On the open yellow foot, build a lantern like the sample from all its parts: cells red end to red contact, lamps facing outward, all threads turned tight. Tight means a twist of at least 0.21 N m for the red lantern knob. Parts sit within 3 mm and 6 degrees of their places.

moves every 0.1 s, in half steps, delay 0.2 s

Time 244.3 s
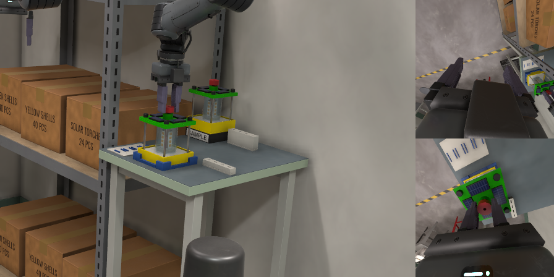C514 R481602710500600500584500554031e515513638 L367567731500600500597500525094e406522653

hold
hold
hold
R500500500500492500500
R500500500500454500500
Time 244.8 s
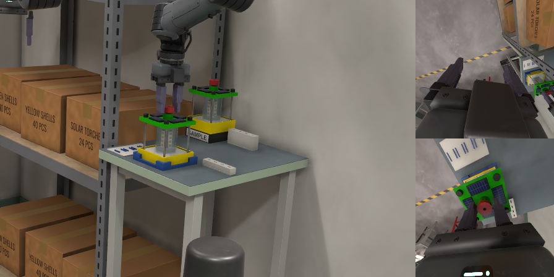C514 R481602710500600500584500555038e515513638 L367567731500600500597500525094e406522653

R501500502500414500500
R501500502501396502500e577506525
R500498500501392502500
R500498500500390500500
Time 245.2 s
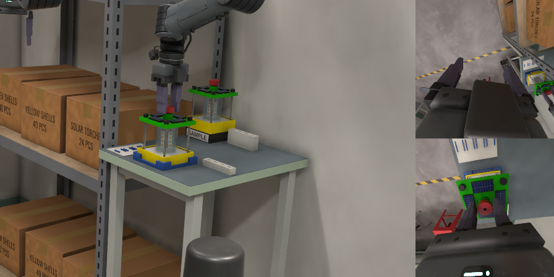C514 R481602710500600500560500580038e523514641 L367567731500600500597500525094e406522653

R498500501500390500500
R500500500500392500500
R499500498498394501500
R500500500498394501500
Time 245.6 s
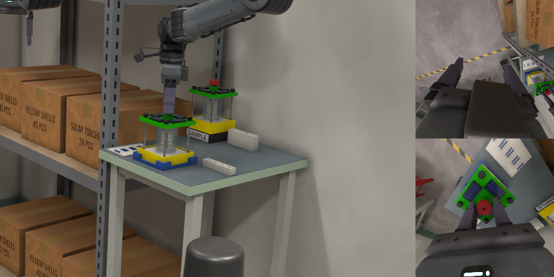C514 R481602710500600500480500598038e537514648 L367567731500600500597500525094e406522653

R498500501499392503500e533500537
R500500500499392503500
R500500500500392500500
R497500499500394500500
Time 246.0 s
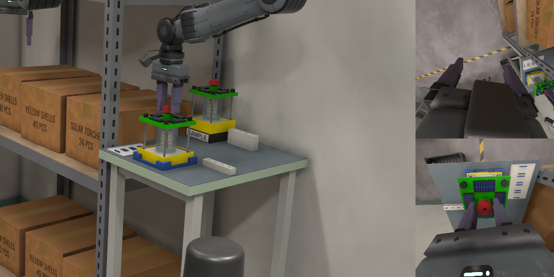C514 R481602710500600500414500551038e546514656 L367567731500600500597500525094e406522653

R500500500500394500500
R500500500498392501500
R500500500497392499500
R500500500500394500500
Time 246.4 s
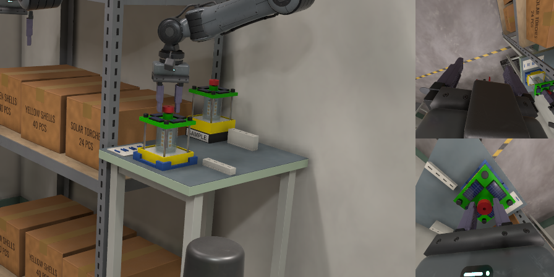C514 R481602710500600500405500470038e552514668 L367567731500600500597500525094e406522653

R500502500500394500500
R500502500499392498500
R498500501498392501500
R500500500498392501500
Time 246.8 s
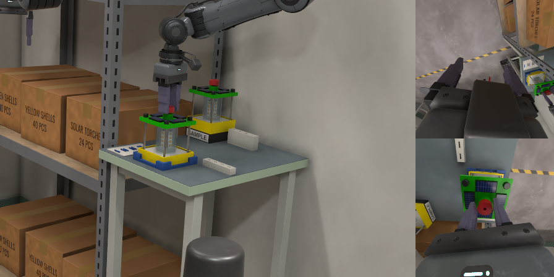C514 R481602710501600500458501409038e556513683 L367567731500600500597500525094e406522653

R502500499500394500500
R500500500500394500500
R498500501500392500500
R500500500500392500500
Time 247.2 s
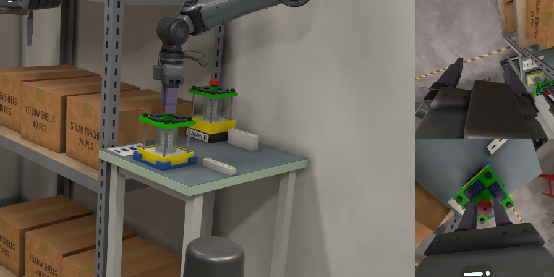C514 R481602710500600501540500408038e557510699 L367567731500600500597500525094e406522653

R500500500500392500500
R500500500500392500500
R500500500499392498500
R500500500499392498500
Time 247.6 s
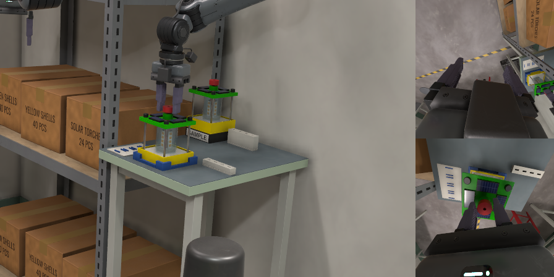C514 R481602710500600501595500468038e555505713 L367567731500600500597500525094e406522653

R498500501500400500500
R500498500498438501500
hold
R499500498500498500500
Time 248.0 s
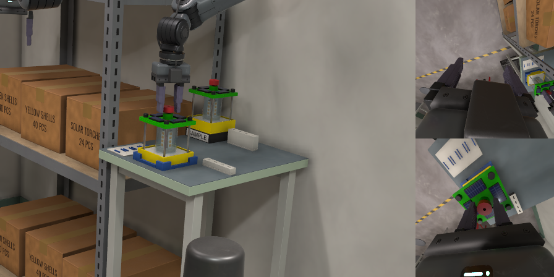C514 R481602710500600501588500547038e552501723 L367567731500600500597500525094e406522653

R499502498500500500477
hold
hold
hold
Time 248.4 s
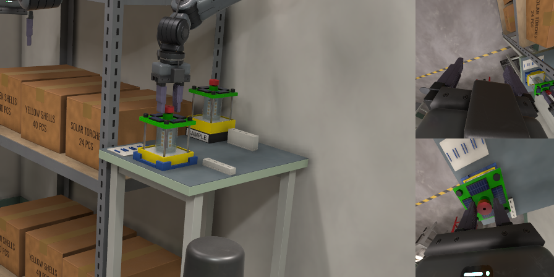C514 R481602710500600500584500555038e551500725 L367567731500600500597500525094e406522653

hold
hold
R500500500500508500500
R500500500500544500500
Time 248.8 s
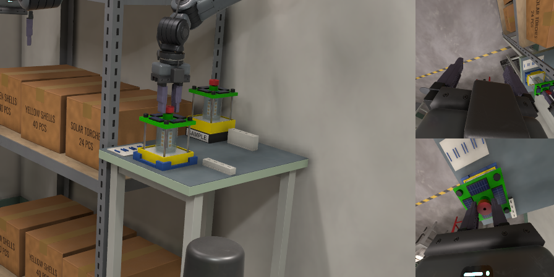C514 R481602710500600500584500555031e551500725 L367567731500600500597500525094e406522653

R500500500500584500500
R500500500500600500500
R500500500500602500500
R500500500500604500500
